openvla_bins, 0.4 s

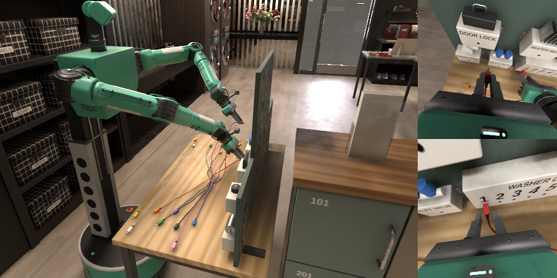R 183 102 1494, 66 74 13, -30 42 -85, 28. L 179 -102 1601, 63 76 17, -29 43 -85, 13. Base. Camera 1649, -1 -89 -45

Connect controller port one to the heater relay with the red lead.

78 92 109 129 140 135 64 128 128 128 128 128 128 0 128 128 128
